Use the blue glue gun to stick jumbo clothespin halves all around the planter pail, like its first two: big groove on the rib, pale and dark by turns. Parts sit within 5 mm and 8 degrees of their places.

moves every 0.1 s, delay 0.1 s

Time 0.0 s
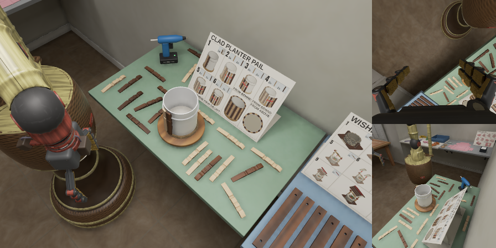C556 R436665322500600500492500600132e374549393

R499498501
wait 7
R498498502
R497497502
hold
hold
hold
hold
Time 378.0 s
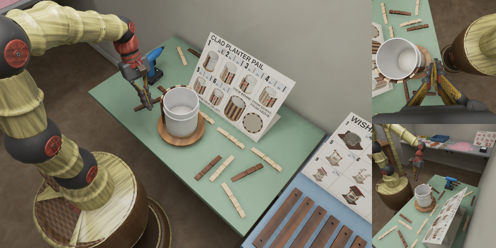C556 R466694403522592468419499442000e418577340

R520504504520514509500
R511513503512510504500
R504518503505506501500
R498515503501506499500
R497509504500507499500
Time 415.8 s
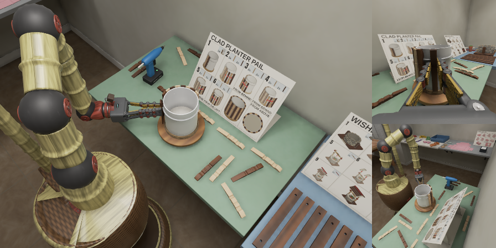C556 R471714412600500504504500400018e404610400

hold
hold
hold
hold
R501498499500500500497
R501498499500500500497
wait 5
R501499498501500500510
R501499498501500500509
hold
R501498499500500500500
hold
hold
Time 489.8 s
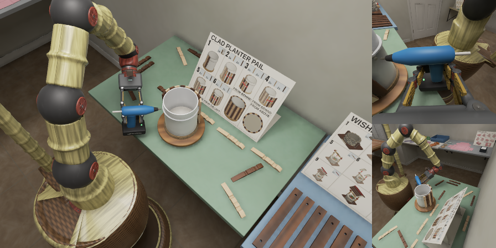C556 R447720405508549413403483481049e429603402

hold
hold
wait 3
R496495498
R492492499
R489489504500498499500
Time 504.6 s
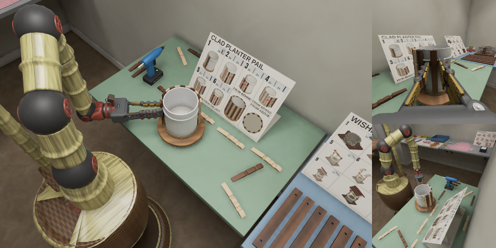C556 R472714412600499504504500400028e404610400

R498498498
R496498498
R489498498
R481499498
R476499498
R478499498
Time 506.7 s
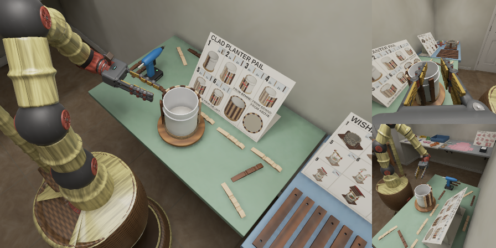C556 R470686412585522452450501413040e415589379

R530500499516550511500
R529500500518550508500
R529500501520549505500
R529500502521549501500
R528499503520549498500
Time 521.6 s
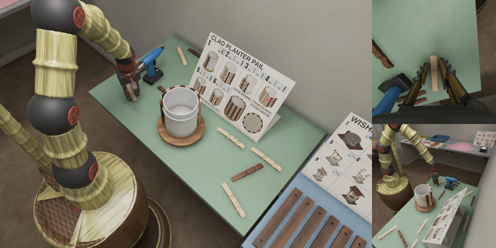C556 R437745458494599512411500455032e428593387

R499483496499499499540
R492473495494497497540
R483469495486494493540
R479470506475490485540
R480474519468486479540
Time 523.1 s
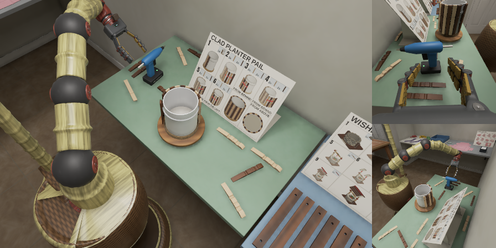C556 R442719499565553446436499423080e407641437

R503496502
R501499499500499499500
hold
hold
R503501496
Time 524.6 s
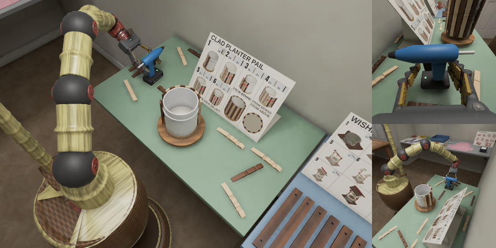C556 R459730489570549448440500420080e413639436

hold
hold
R500498499501500501482
hold
R500498498500500500500
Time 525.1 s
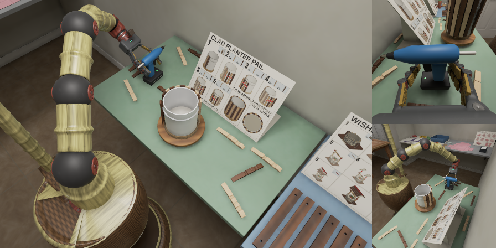C556 R460731489569550448440500420080e414638436

hold
hold
hold
hold
hold
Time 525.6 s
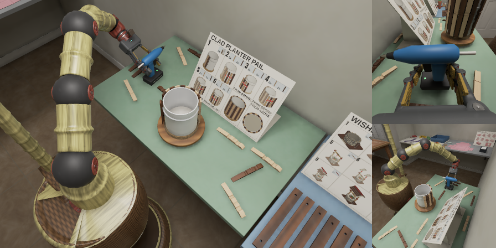C556 R460731489569550448440500420062e414638436

R500498499500500500491
hold
hold
R500498498
hold
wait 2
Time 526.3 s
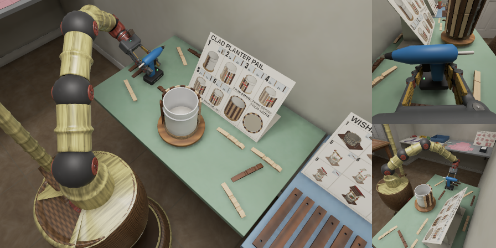C556 R460731489569550448440500420054e414638436

hold
R500494498
R500489497
R498483492500503500500
R496480483500507500500
R492481470499512501500
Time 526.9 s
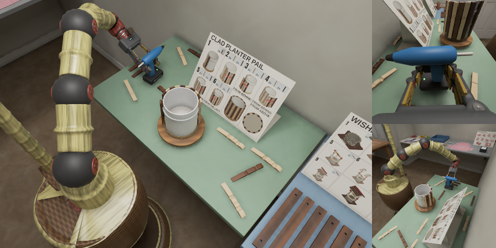C556 R459727487568550446438499422054e414636435

R489484459498517502500
R486487452498520503500
R486488450498522503500
R486488449497522503500
R485488449497522503500
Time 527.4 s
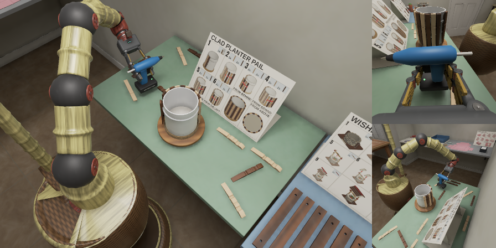C556 R453721465545550426417494445054e418627429

R485488450498523503500
R485488450498523504500
R485488450499523504500
R485489450499522504500
R485489451499522504500
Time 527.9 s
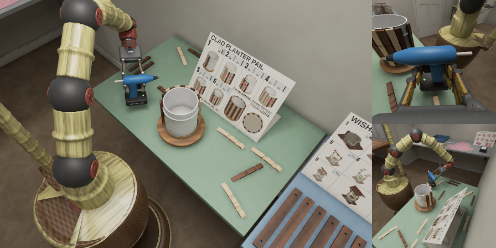C556 R445716439510550414403488481054e426615419

R486490455499520504500
R490491466499515503500
R494494478500510501500
R497496489500506501500
hold
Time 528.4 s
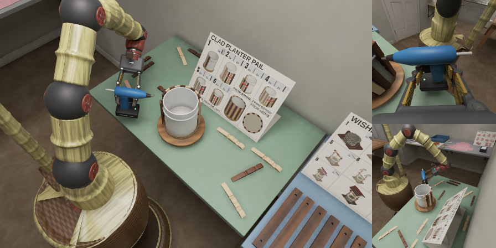C556 R440713422485550415402483508054e433606407

hold
hold
hold
R503498498
R508499497
R513499496
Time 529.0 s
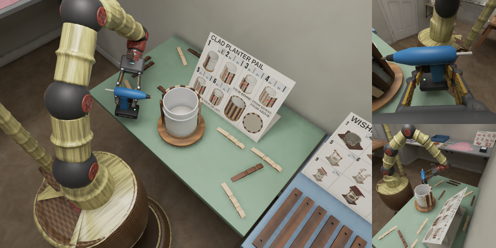C556 R440713421483549415402482509054e434605406

R516499495
R514499495
R510499496
R505498498
R502498499
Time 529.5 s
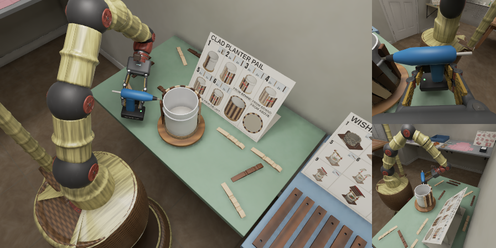C556 R446713420483549415402482509054e437606406

hold
R500498498500499500494
hold
R500498499500500500500
R500498499
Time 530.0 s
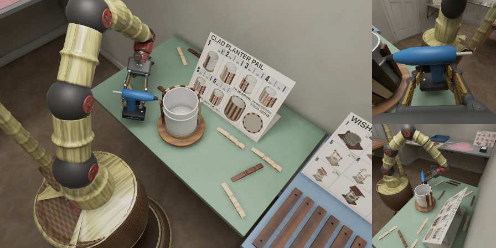C556 R447713419484549414402482508052e437606406

hold
hold
hold
R500501499
R500504499
R500507499
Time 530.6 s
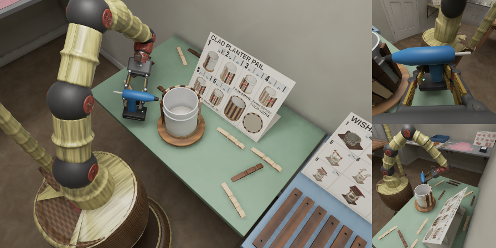C556 R447714420484549414402482508048e437606406

R500509499
R500510498
R500509498
R500507499
R500506499500500500505
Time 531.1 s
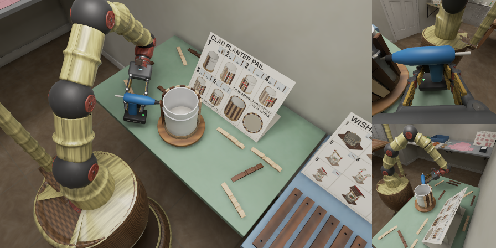C556 R447719419484549414402482509048e438609409

R500503499
hold
hold
hold
hold
R496495499
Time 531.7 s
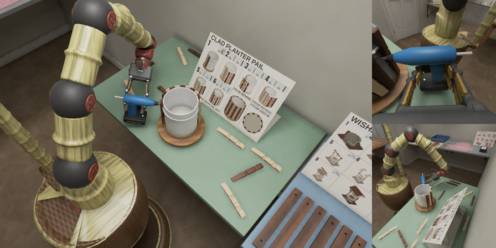C556 R447721420484549414402483509054e438610410

R492492501
R489489507501497499500
R491489517501493498500
R498494534500486497500
R507500548500479497500
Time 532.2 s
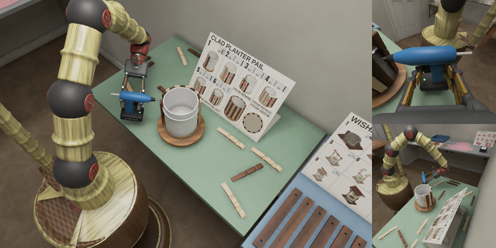C556 R444718423489550414401484504054e434609410

R514505558500475496500
R517506561501474496500
R517507561502473496500
R517506561502473495500
R518506562503472495500
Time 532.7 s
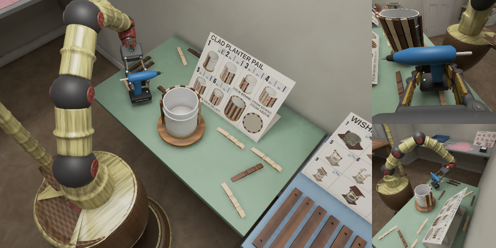C556 R450721453528550418408490463054e424623425

R518507562503472496500
R516507557503475497500
R513509548503479497500
R509511531503485498500
R505513515502491499500
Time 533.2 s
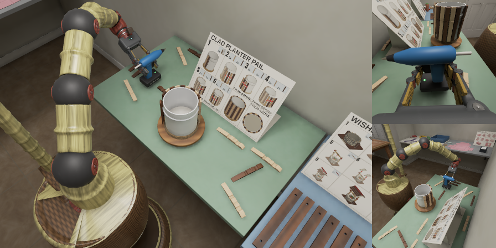C556 R458726484563549440432498427054e415636434

R503510504
R502507501501498500526
hold
hold
hold
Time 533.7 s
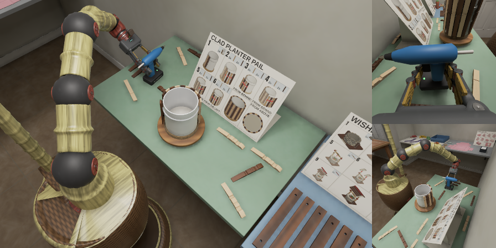C556 R459731488568550446438500422054e414640436

hold
hold
hold
hold
hold
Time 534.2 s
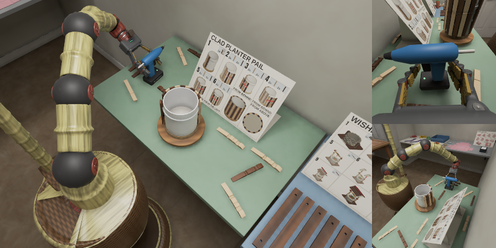C556 R459731488568550447438500421080e414640436

hold
hold
R500498498
R499498497
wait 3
R497496501
R493493505
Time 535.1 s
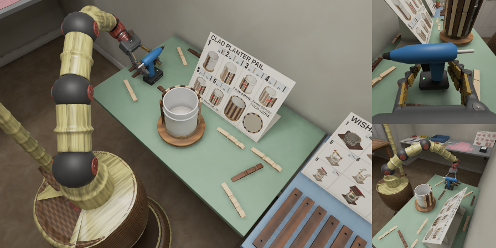C556 R459731488568550446438500421080e414639436

R485489510
R479485515
R473481518
R470480519502501502460
R469485510507505508460
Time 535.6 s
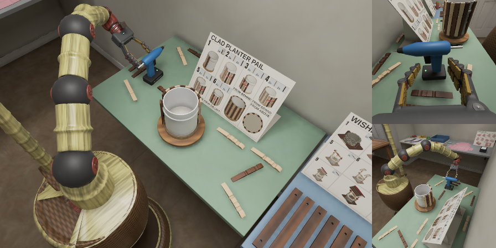C556 R449725496568550447438500421080e410643438

R471492498513509515460
R475500484520512521500
R477508476525515525500
R478511472528516526460
R480512473529516524465
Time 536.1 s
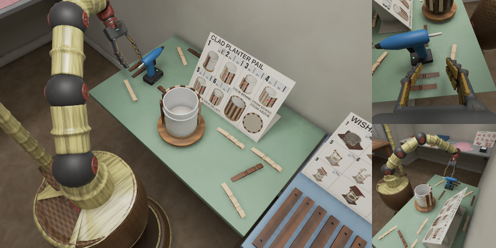C556 R435725492538582458424501434067e412626428

R480512475529515522500
R482517478525513518500
R487521481521511514500
R493520488513507509500
R498515494
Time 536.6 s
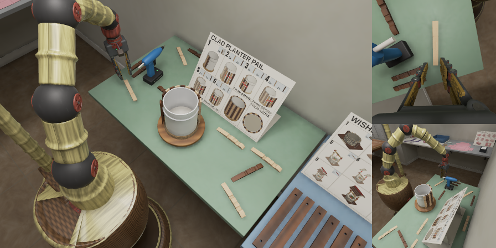C556 R426735481504600494411501453036e419602403

R499508498
R500503498
hold
Re500498505
hold
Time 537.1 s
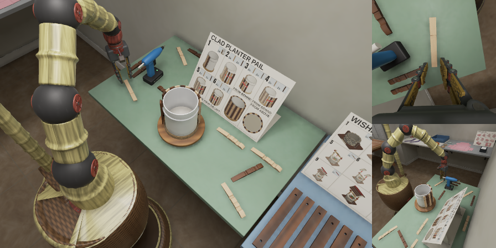C556 R426738481502600496411500455036e420602402

hold
R500502499500500500496
R500506498
R501511498
R501512498
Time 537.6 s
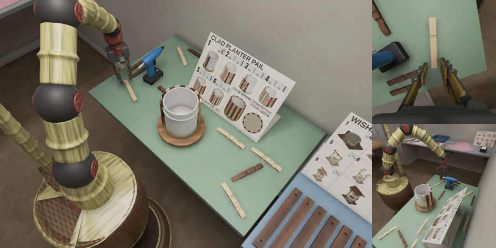C556 R426740480502600496411500455036e420602403

R501509498
R500505498
hold
hold
R500498499
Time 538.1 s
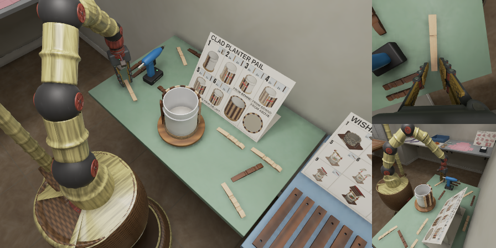C556 R426745480502600496411500455032e420604406

R500498499501500500484
hold
R500498499500500500500
hold
hold
hold
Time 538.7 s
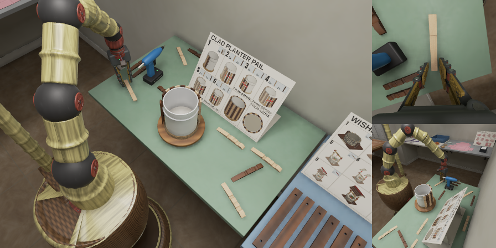C556 R426745480502600496411500455031e420604406

hold
hold
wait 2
R501493498
R502486496499499499500
R506481488494496497500
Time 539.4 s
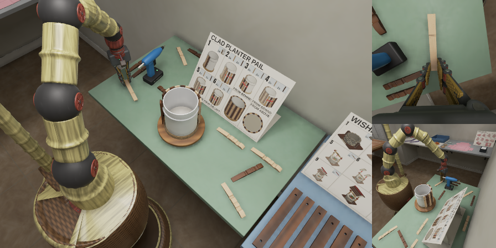C556 R426745480502600496411500455018e420604405

R511481478487492493500
R518487467480487488500
R524492459476484483500
R527496454474482479500
R528495452474481476500
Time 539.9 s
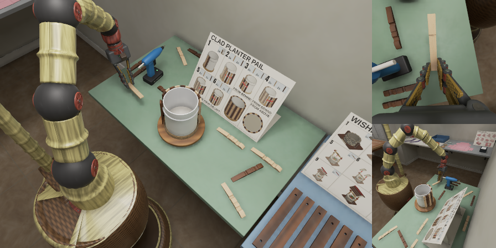C556 R432737470516596477418500442018e418603406

R528495452475481474500
R529495454477481473500
R529495454480481472500
R528495454482481470500
R527494455484481469500
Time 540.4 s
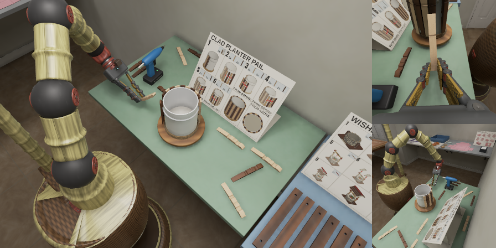C556 R448736444568558455445500417018e408611412

R527495457485482469500
R528495461489484472500
R527496467492486477500
R522497477495491485500
R516499487498496493500
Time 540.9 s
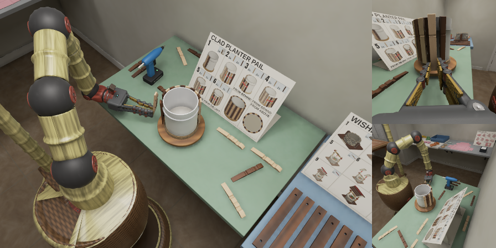C556 R463734424596508472472500404018e401626419

R508499494
hold
R500498498
Re498503508
hold
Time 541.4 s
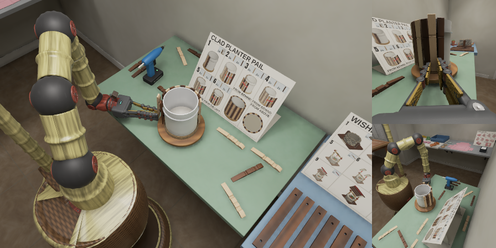C556 R467733420597502476476500403018e402629421

hold
R502500497500499499500
R505501496
R506501496
R505500497
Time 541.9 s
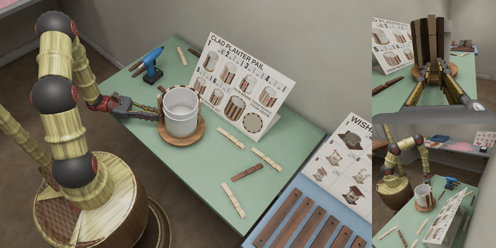C556 R468734420597501476476500403018e403630422

R504499497
hold
R502498498
hold
hold
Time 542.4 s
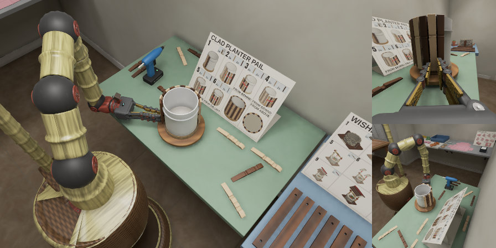C556 R470734419597501476476500403018e404630423

R501499499
R502499499
R502498498
R501498498
R501498498
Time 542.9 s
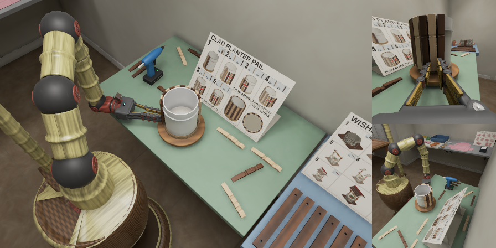C556 R470734419597501476476500403018e405630423

hold
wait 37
R500499499500500500509
hold
hold
hold
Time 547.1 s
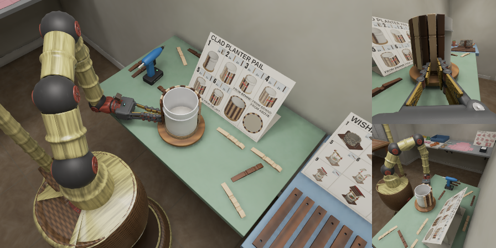C556 R471734419597501476476500403019e405630423

hold
hold
R499498499
R497498499
R490498501
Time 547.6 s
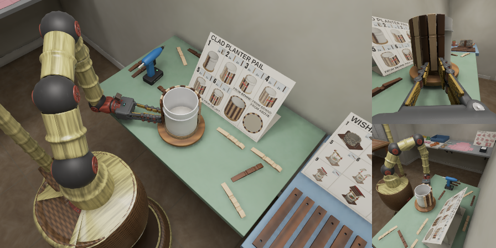C556 R471734419597501476476500403028e405630423

R481498503
R476498504
R478499504
R485499503
hold
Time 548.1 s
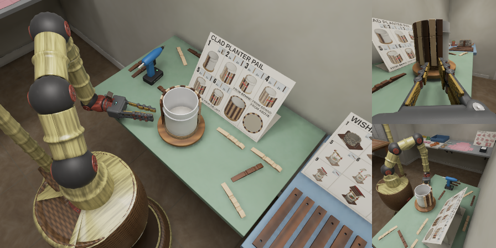C556 R461734421597501477477500403028e398630422

hold
hold
hold
R499491494501503504472
R498481489503506510500
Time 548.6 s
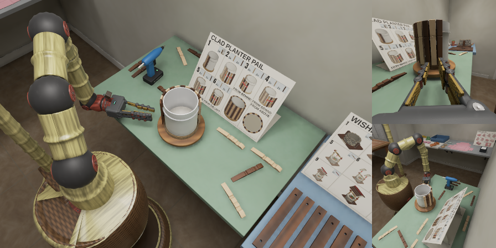C556 R460734421597501476476500403028e396630422

R498468481506510517500
R497460475508514522500
R496454471510517525500
R495451471512518526500
R496450472515519526500
